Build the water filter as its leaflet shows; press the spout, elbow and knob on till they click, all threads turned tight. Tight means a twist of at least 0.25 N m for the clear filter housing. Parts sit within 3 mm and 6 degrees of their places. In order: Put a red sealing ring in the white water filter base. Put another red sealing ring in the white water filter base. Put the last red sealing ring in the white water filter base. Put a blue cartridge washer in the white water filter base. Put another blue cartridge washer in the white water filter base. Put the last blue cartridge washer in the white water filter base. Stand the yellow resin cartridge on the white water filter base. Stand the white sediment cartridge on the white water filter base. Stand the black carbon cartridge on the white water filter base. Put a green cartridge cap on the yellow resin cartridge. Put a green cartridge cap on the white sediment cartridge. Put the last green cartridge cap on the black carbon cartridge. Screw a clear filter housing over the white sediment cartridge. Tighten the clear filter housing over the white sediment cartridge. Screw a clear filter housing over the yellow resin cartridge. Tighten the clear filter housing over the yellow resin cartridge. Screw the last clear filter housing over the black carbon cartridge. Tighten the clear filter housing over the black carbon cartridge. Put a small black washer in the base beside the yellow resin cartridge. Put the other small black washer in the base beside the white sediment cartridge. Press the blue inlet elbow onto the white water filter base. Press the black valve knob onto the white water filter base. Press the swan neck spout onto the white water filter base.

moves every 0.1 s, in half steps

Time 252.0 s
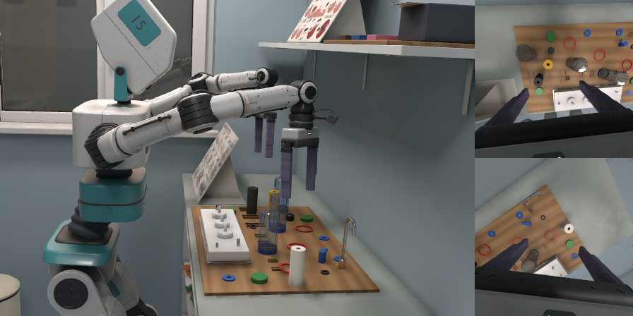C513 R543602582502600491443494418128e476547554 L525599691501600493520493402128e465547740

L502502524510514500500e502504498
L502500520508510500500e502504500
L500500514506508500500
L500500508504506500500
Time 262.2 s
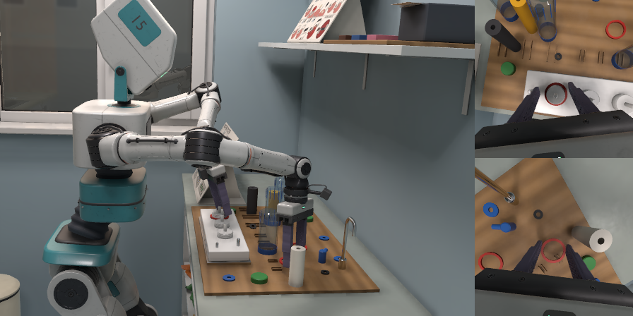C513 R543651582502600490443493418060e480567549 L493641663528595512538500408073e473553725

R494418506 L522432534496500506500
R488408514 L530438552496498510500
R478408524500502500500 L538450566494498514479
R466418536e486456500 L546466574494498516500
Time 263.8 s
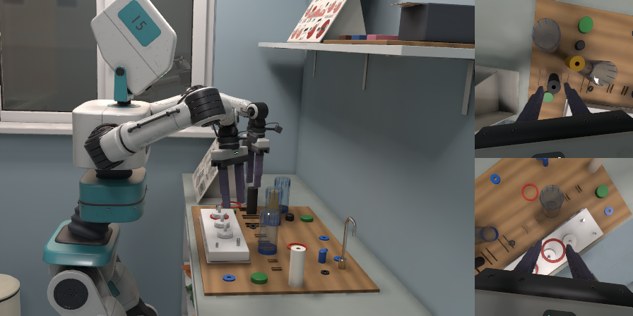C513 R499629631513599489439499420060e480544565 L518630703500600500542500409052e462559753

R458562548
R474556530502500498500
R488542512
R494522504
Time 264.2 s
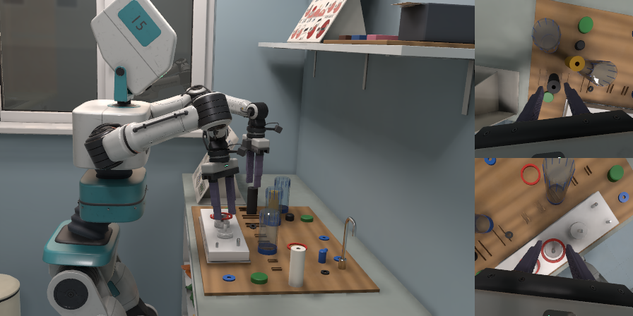C513 R494640637514598489439500420060e484548573 L518630703500600500542500409052e462559753

hold
hold
hold
R502508500
R502516500
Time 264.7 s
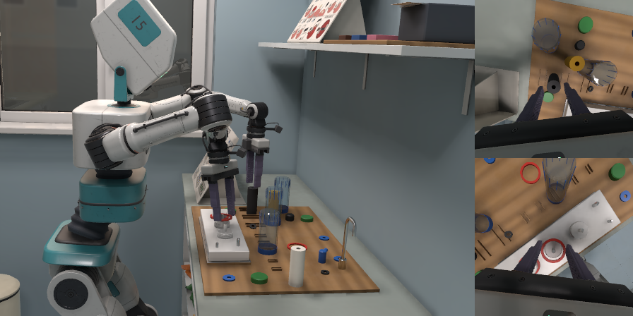C513 R494640637514598490439500420060e484549573 L518630703500600500542500409052e462559753

R500524500
R500528498
R500524500
R500518500
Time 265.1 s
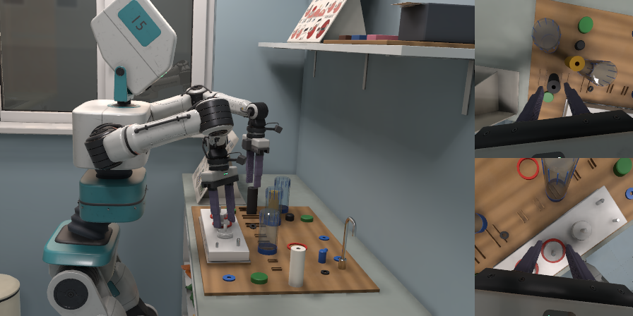C513 R494646637514598490439500420060e486552574 L518630703500600500542500409052e462559753

R500510500
hold
hold
R498504500500500500513
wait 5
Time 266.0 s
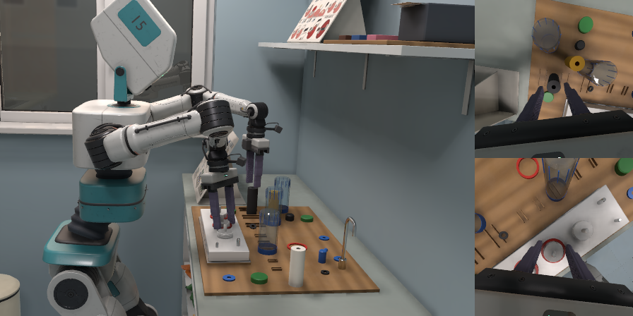C513 R494647637514598489439500420060e486552575 L518630703500600500542500409052e462559753

hold
hold
hold
hold
R500492496
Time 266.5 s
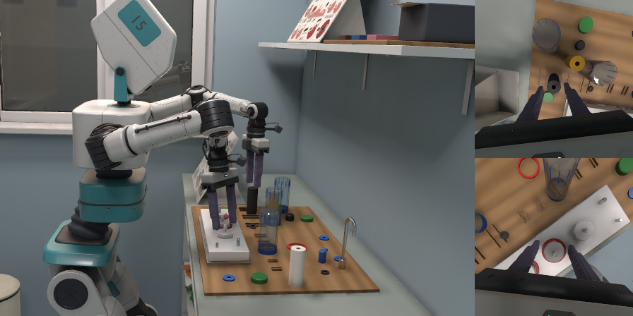C513 R495647637514598490439500420073e486552575 L518630703500600500542500409052e462559753

R506472496500500502500e492482492
R524448496502498502500e488476482
R546430492502492504500e486478474
R566428488502490506500
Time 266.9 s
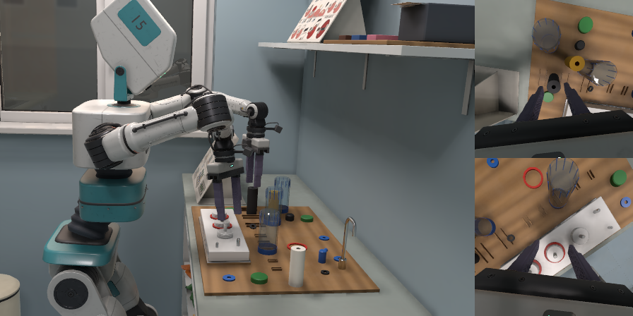C513 R500637636512599491442500419073e483548571 L518630703500600500542500409052e462559753

R580434484502488506500
R588444483502486506500
R594452481504486508500
R598464481504484508500
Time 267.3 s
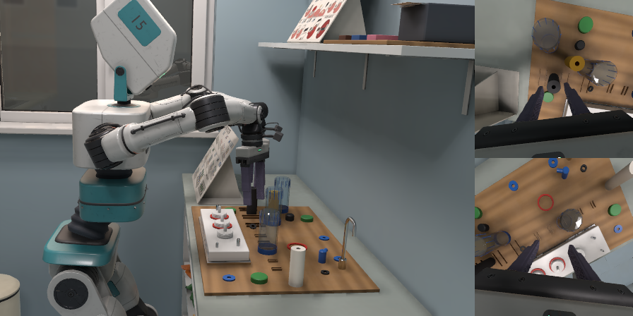C513 R516625633508599493449499414073e483549568 L518630703500600500542500409052e462559753

R602474481504484506500
R602488479504484506500
R604506481504484506500
R590536483504486504500
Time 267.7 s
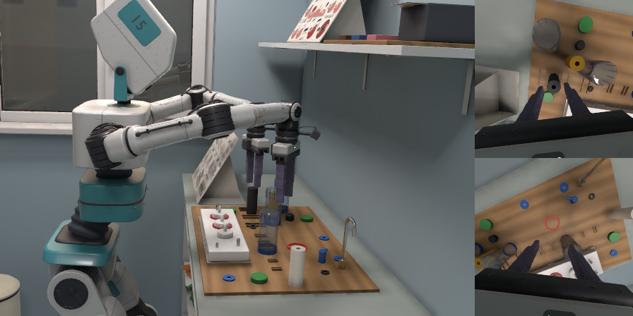C513 R539620628502600498460499408073e487555577 L518630703500600500542500409052e462559753

R566572488502490500500
R540594492500494498500
R518602498 L500500500
R506592502e506538502
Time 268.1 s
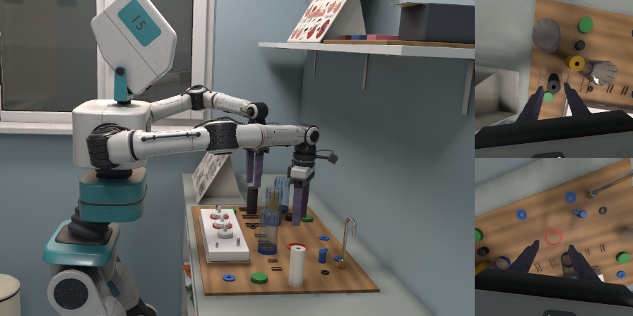C513 R551639626499600500466500406073e490567582 L518630703500600500542500409052e462559753

R500570502e504526500
R498542502
R500518500
hold
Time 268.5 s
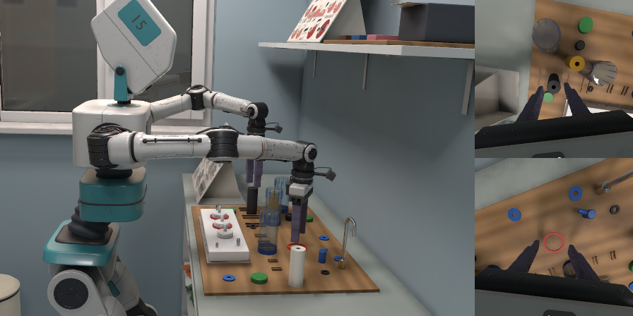C513 R551649626500600500466500406073e491571583 L518630703500600500542500409052e462559753

R500500500
hold
R500504500
R498512500
R498524502
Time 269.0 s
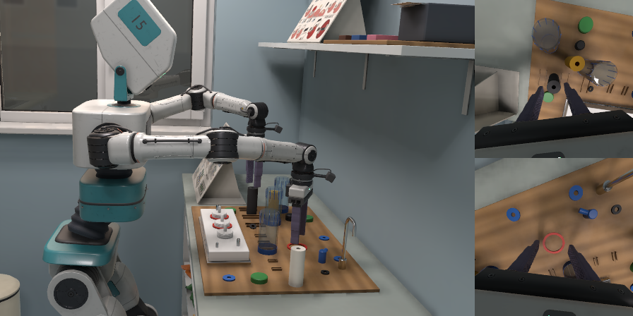C513 R551651626500600500466500406073e491572582 L518630703500600500542500409052e462559753

R500532500
R500532500
R500526500
R500516500
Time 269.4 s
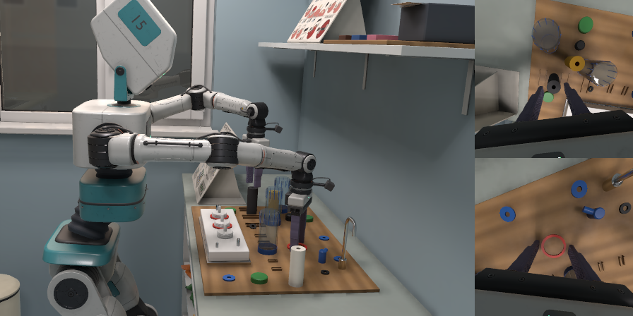C513 R551658626500600500466500406073e491576583 L518630703500600500542500409052e462559753

R500506500
hold
R500502500500500500481
hold
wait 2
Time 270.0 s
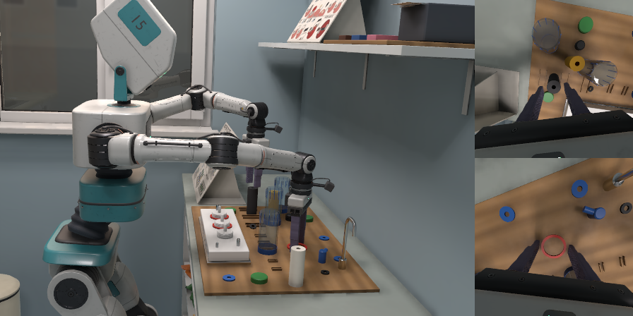C513 R551658626500600500466500406073e491576583 L518630703500600500542500409052e462559753

hold
hold
hold
R500502500500500500493
R500502500500500500504
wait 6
R500482500
R500458500
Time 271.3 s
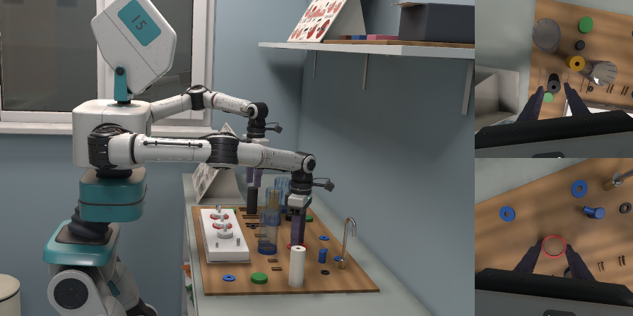C513 R551657626500600500466500406060e491575583 L518630703500600500542500409052e462559753

R500426502
R496408500
R490398496
R480398496500500502500
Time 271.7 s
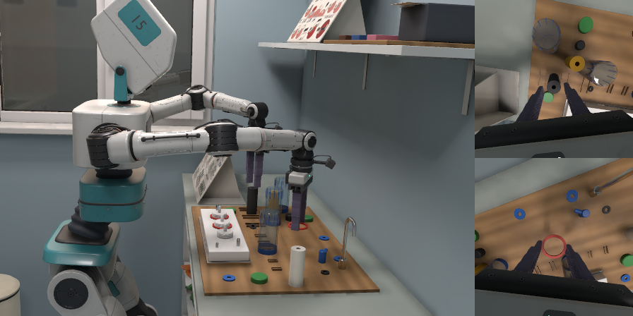C513 R550638626501600500466500406060e490565580 L518630704500600500542500409052e462559753

R464404494
R448412492e480442460
R432426488500502502500e474446448
R416446486500504502500e470458436
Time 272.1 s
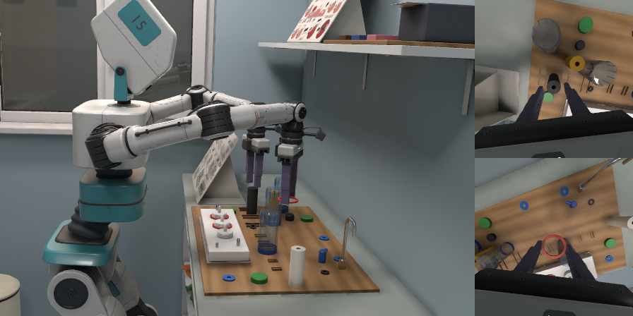C513 R539618624501600500465500406060e485553571 L518630703500600500542500409052e462559753

R404470485e468470430
R398492483500502502500
R398516485
R402534485500502504500
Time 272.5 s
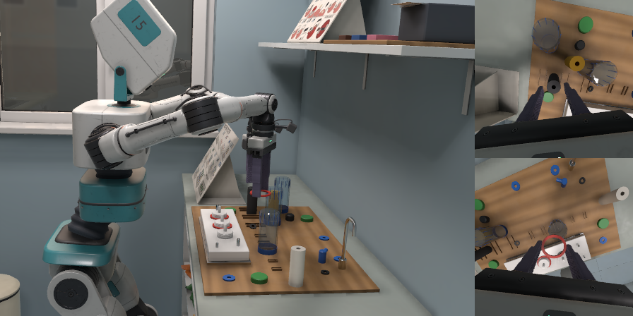C513 R520614621501600500464500407060e478549556 L518630703500600500542500409052e462559753

R408552487
R418566486500502502500e484514462
R434578488
R450580492500502502500
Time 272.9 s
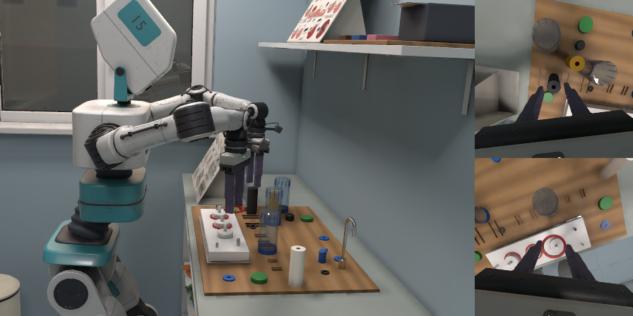C513 R499629618501600500463500407060e475552547 L518630703500600500542500409052e462559753

R470570496
R486550498
R496526500
R500508500
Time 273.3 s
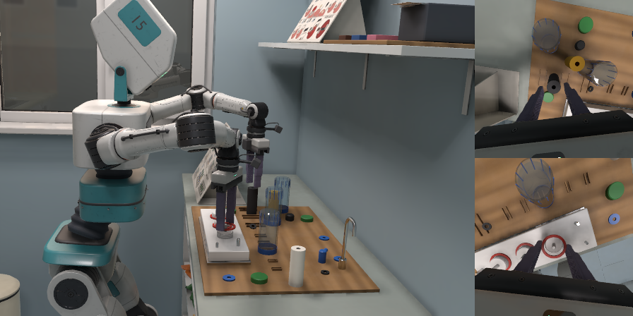C513 R495640617500600500462500408060e476557546 L518630703500600500542500409052e462559753

hold
R500500500
hold
R500506500
R500514500
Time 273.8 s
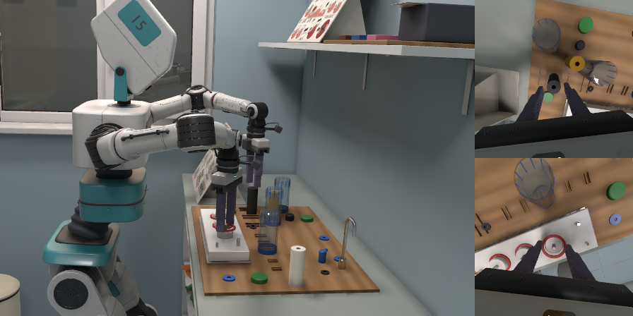C513 R495642617500600500462500408060e476557546 L518630703500600500542500409052e462559753

R500524500
R500528500
R500524500e504504504
R500518500
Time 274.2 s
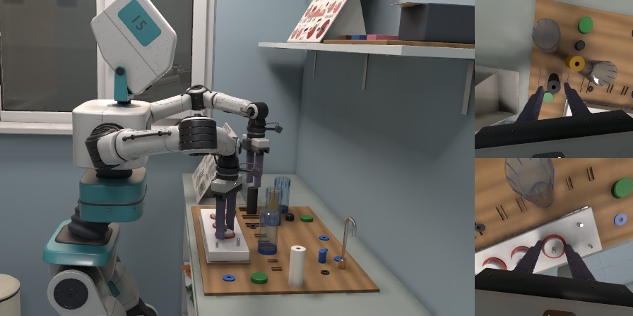C513 R495647617500600500462499408060e477559547 L518630703500600500542500409052e462559753

R500510500
hold
R500502500500500500500
hold
R500502500500500500513
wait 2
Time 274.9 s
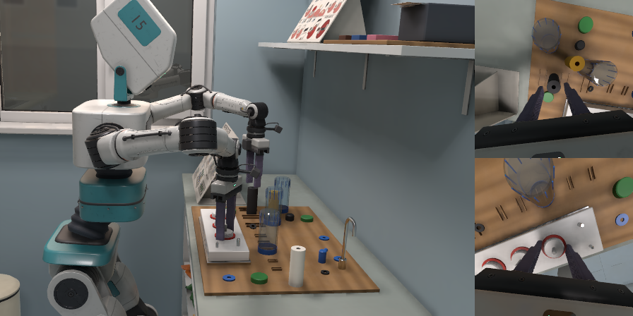C513 R495647617500600500462500408068e477559547 L518630703500600500542500409052e462559753

hold
R500498500 L502498500500498500500
R500482498 L510490496498490500500
R500462496 L520482490496478502500
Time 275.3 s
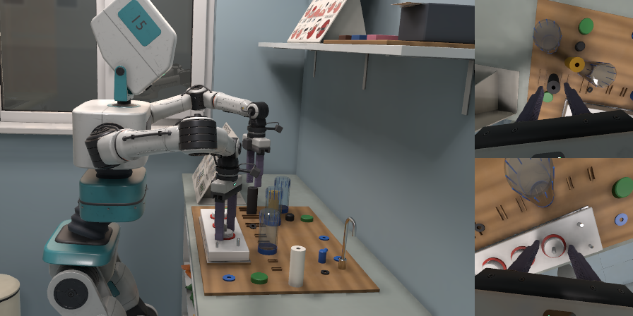C513 R495646617500600500462500408073e477559547 L519629703500600499545500411052e462559753

R502442480 L532472484492462504500
R504434456 L542466478490448506500
R506452430500498500500 L548468474490440508500
R507480410500496500473e442508432 L552478472490438508500
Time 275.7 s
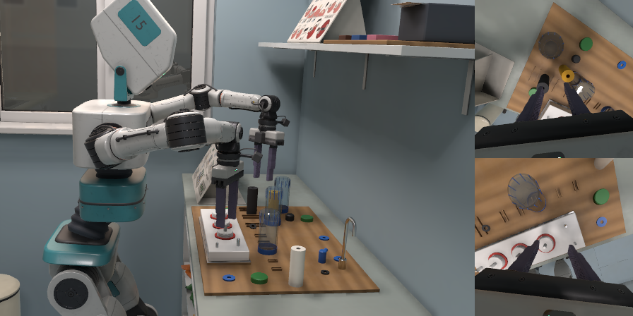C513 R496634608500600500462500407073e469556538 L528622699496600492575497434052e467558745

R509506402e440520434 L550504474490442510500
R509522402 L544528480492450510500
R507532404498498502500 L528540488494470506500
R507538406498496500500 L512538496498488500500
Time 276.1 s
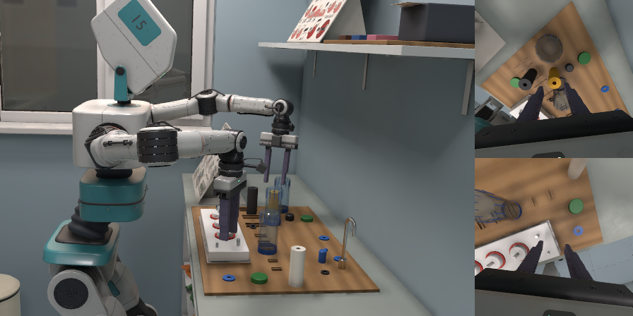C513 R497636589500600501464501407054e456563524 L536625694493599484593500463052e473562736

R508544412 L502522500
R508548420498498500500 L500506500
R506542442 L500500500500500500500
R504534464
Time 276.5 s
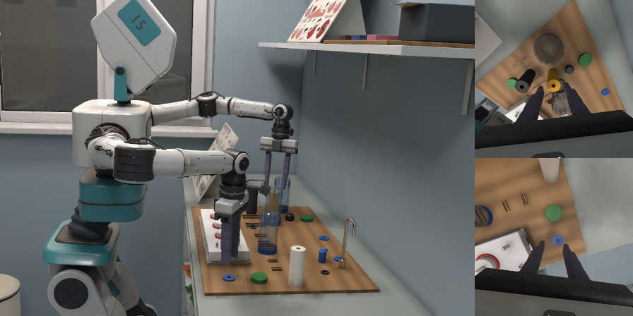C513 R499647569500600501466500406046e446570517 L537629694494599484594500466052e473563736

R502518484
hold
R500500500
hold
hold
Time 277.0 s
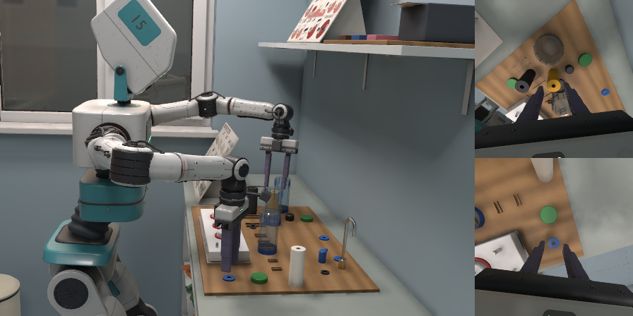C513 R499650567500600500466500406046e445571516 L537629694494598484594500466052e473563736

R500508502
R500516502
R500528500
R500534500
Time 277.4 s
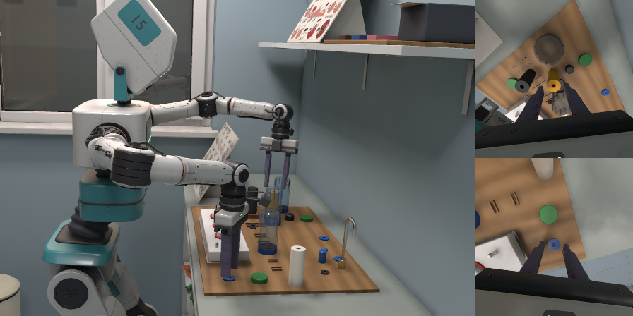C513 R499654567500600500466500406046e445572517 L537629694494598484594500466052e473563736

R500528500
R500520500e504500502
R500510500e500496500
Re502496502
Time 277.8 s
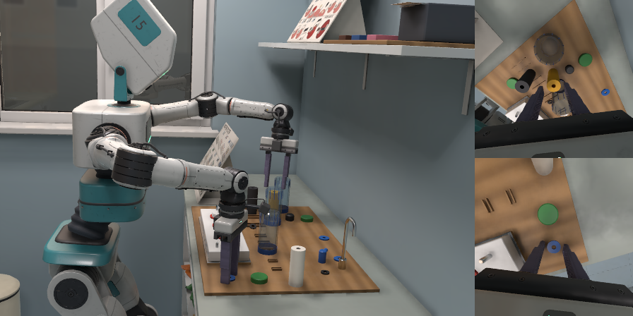C513 R499658567500600500466500406046e446572517 L537630694494598484594500466052e473563736

R500500500
R500500500500500500481
hold
hold
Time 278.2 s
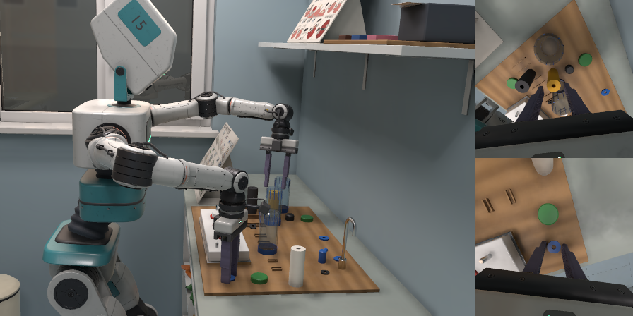C513 R499658567500600500466500406032e446572517 L537629694494598484594500466052e473563736

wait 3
R500500500500500500494
hold
hold
R500480504
R498456512
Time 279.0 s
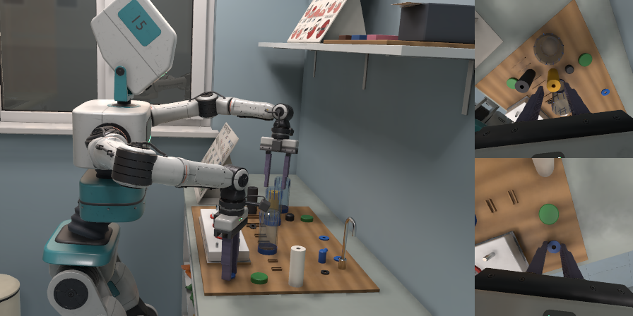C513 R499656567500600500466500406032e446572517 L537630694494598484594500466052e473563736

R496438534
R494430560
R492436580500502500500
R491450592e554458540
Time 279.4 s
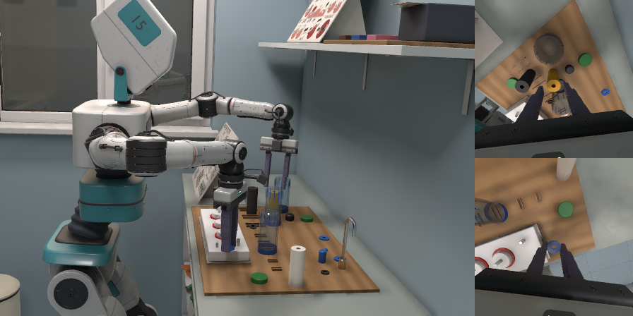C513 R498641582500600499465500406032e452566521 L537629694494598484594500466052e473563736

R491462600e562456552
R491470604502502502500e564460560
R489478606
R489484606502502500500
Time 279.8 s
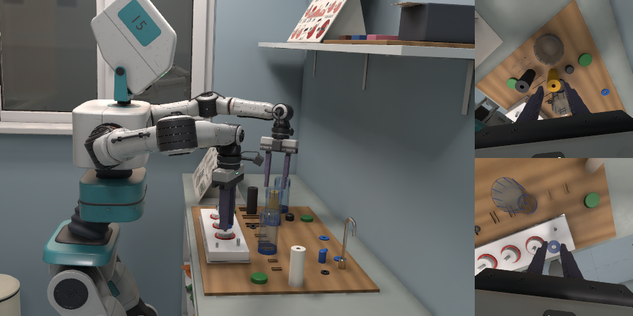C513 R495634605500600499464499407032e466557534 L537629694494599484594500466052e473563736

R489490608
R491494608502502500500e555476588
R491500606e547478590
R491504600502502500500
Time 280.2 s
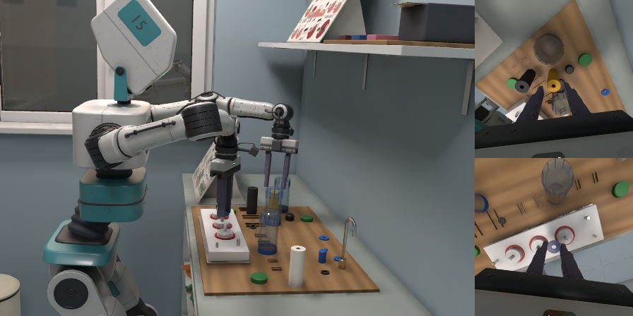C513 R493634629500600499463499407032e479552554 L537630694494599484594500466052e473563736

R492510576
R496514550
R498510524
hold
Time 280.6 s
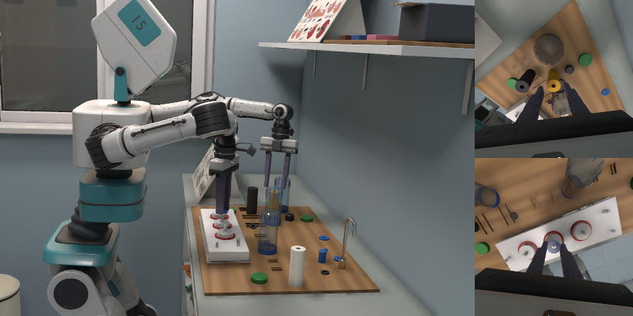C513 R492636639500600500462500407032e484552566 L537629694494598484594500466052e473563736

R500500500
hold
R500502500
R500508500
R500516500500502498500
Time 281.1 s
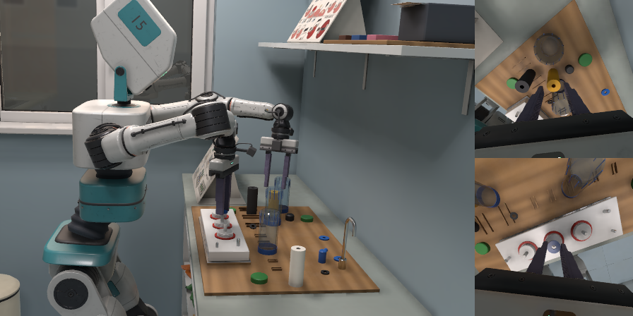C513 R492636639500600500462500407032e484553566 L537629694494598484594500466052e473563736

R500526500
R500532500
R500528500
R500520500
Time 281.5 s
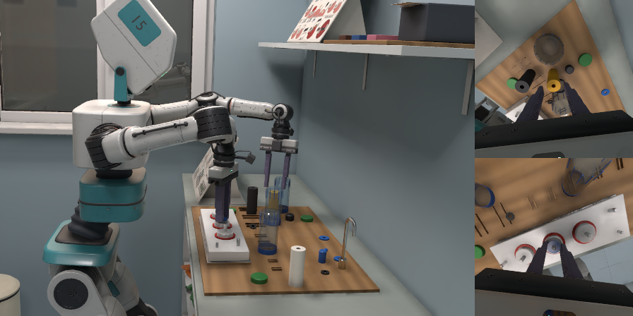C513 R492643639500600500461500408032e485555566 L537629694494598484594500466052e473563736

hold
hold
R500504498
hold
R500504498500500500512
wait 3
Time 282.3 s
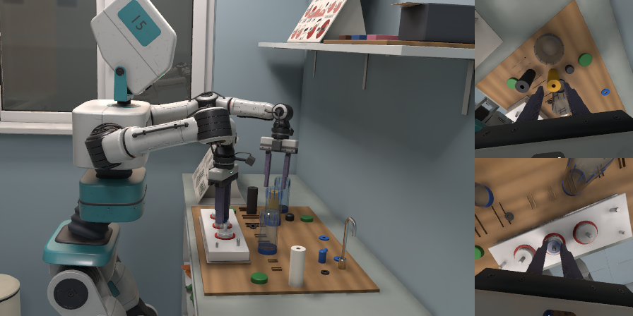C513 R492643639500600500461500408035e485556566 L537629694494598484594500466052e473563736

hold
R500504496
R500500496
R502482496498498500500
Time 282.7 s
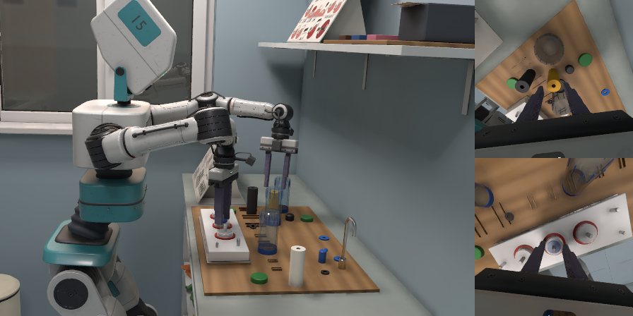C513 R492643638500600500462500408044e485556566 L537630694494598484594500466052e473563736

R510458500500496498500
R536440506502494494500e488466500 L500500500
R564436508500488488500e490470504
R588452509500484484500e498488510
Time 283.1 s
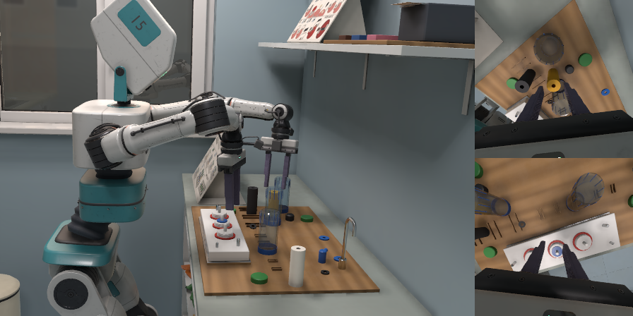C513 R502630640507600501468503405044e483550566 L537630694494598484594500466052e473564736

R606476511502480480503e504500514
R614498513502478478500
R614512513500480478500
R612520513500480478500
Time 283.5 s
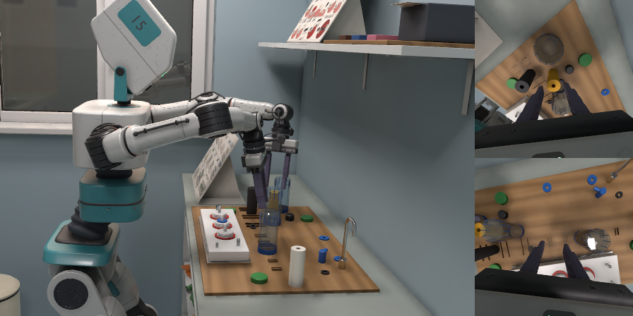C513 R527630643521598504484507401047e485553570 L537630694494598484594500466052e473563736

R612526513500478478500
R612532513498480476500
R610536513498480476500
R608538513498480478500e512530536
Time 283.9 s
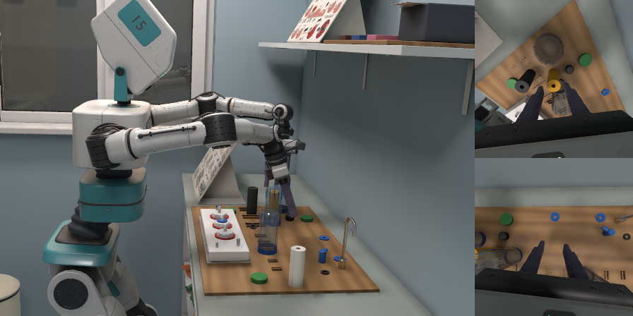C513 R552637645536593507501507400047e489560577 L537630694494599484594500466052e473563736

R606540511496482478500e512536542
R604540513496482476500
R598540513496484478500
R578532510496488482500
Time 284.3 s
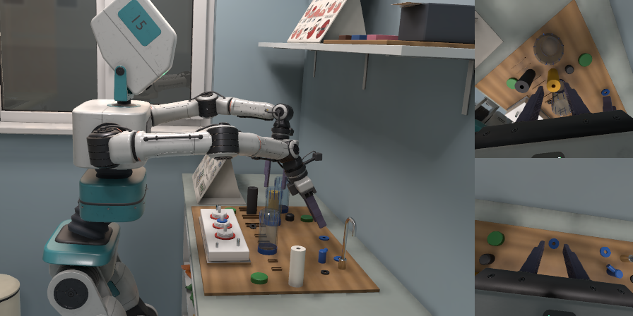C513 R574646648548587508514502401047e491570587 L537630694494599484594500466052e473563736

R552524508498492486500
R528514504500494492500
R508506502500498496500
hold
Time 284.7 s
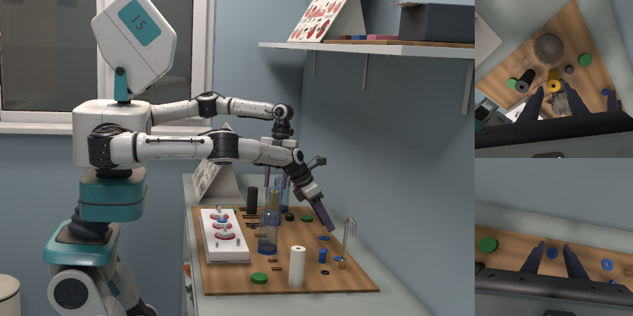C513 R579648648552585509518500402047e491574591 L537630694494598484594500466052e473563736

hold
R500516500
R500532500
R498540500
